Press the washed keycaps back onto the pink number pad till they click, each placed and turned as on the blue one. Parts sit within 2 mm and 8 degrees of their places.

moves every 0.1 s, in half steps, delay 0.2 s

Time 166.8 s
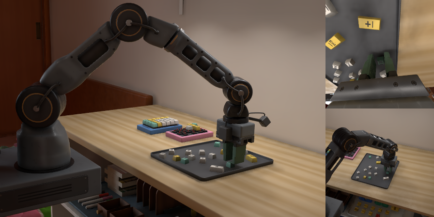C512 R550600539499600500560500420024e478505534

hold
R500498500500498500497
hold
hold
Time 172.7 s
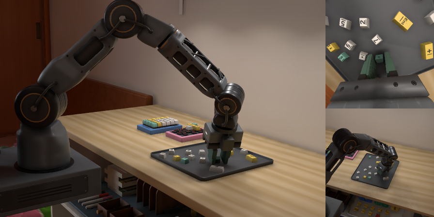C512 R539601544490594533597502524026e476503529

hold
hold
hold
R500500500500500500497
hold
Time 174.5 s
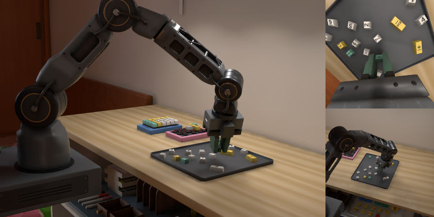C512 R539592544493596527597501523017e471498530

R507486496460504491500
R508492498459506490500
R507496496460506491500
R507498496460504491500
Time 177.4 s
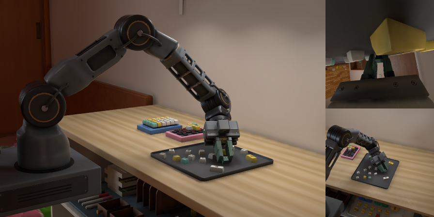C512 R544599541508566426599499511018e480512553

hold
R500486500
R500464500
R500462500
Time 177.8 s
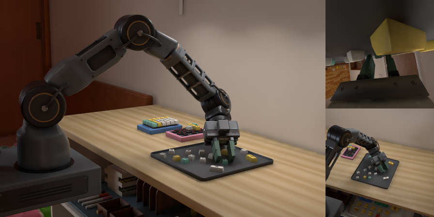C512 R544599541508566426599500511029e480512553

R500480500
hold
hold
hold
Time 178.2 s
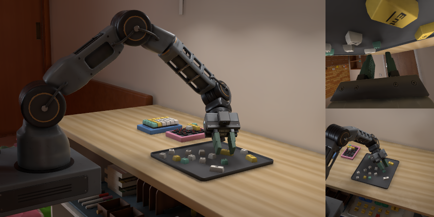C512 R545593541508567426599499511029e478509552

R500486500508500502495
R498472501518500503500
R498472501529502501500
R501482502535502504500
R501490502540502504500
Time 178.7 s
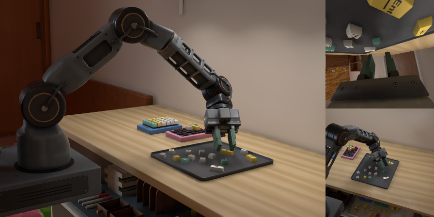C512 R544590541508571430599500511025e476506551

R499498503540502504500
R499502503540502504500
R499504503540502504500
R499504503540502504500
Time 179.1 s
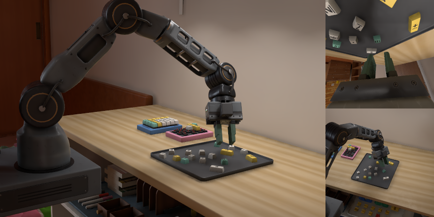C512 R544588542504588453600500509024e472501544

R499506503538502505500
R500518504535502504500
R499532503532502502500
R501536502523502503500
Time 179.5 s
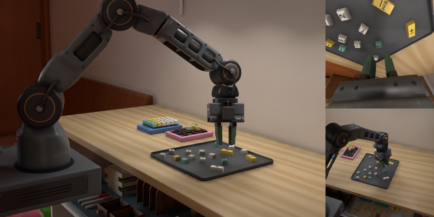C512 R544589542501599484600501507024e471499537

R500530500514502501500
R500518500507500500500
R498506501
hold
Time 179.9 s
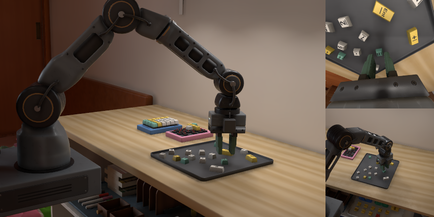C512 R544596543499600499600501505024e473500535

hold
R500512500
R500524500
R500528500500502500500
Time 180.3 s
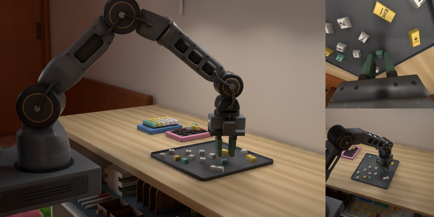C512 R544596543499600500600501506024e474500535

R498522501
hold
R500502500
hold
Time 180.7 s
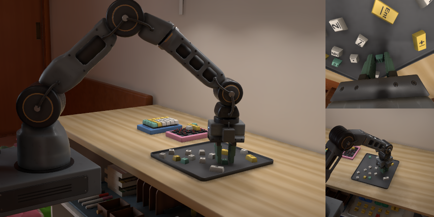C512 R544602543499600500600501505024e476502535

hold
R500500500500500500497
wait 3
R500500500500500500497
hold
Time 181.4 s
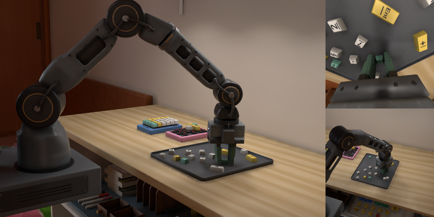C512 R544602543499600500600501505022e476502535

R500500500500500500497
hold
R500500500500500500497
hold
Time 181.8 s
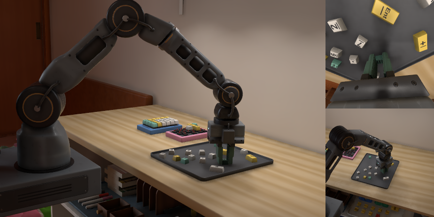C512 R544602543499600500600501505017e476502535

R500488500
R500466500
R498452513500512500500
R495456534500532500500
R491464563500558500500
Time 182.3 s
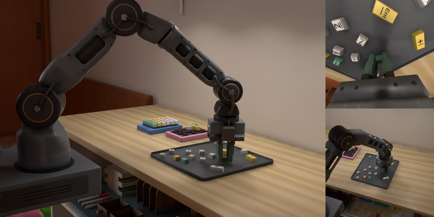C512 R544599543499600500600501505017e474501535

R486466590502584499500
R484476605503598501500
R483490608501602502500
R485498607501604502500
